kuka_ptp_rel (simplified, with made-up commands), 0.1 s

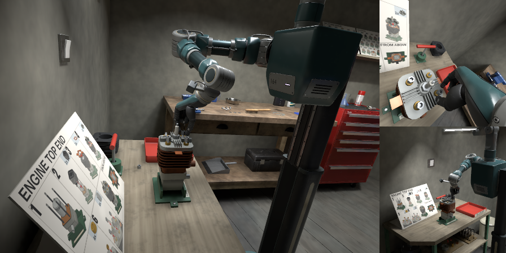R joints 91 21 -111 124 -114 108 -21, 403 -47 1021, 0 0 -100, 58 -82 0, 12, tips 15 28 124, 15 66 126, 6 44 74, -10 40 66, -22 39 59. Torso joints 818. Base. Camera 574 645 1265, -26 -92 -30, -97 23 12

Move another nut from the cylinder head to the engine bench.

GRIP(7.5)
SET_thumb({thumb_x -0.2, thumb_y 4.1, thumb_z 0.0})
SET_index({index_x 0.2, index_y -5.9, index_z 0.0})
